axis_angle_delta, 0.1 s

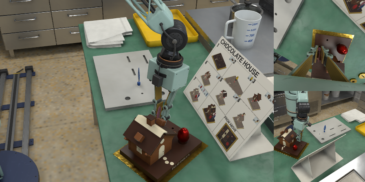R 803 -373 73, -12 -8 -99, 53 -85 0, 13. Camera 512 -1253 909, 18 78 -61, 97 -23 0

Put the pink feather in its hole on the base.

position: 0.0 0.0 -0.2; rotation: 0.22 0.97 0.00 0.5; gripper: 0.9
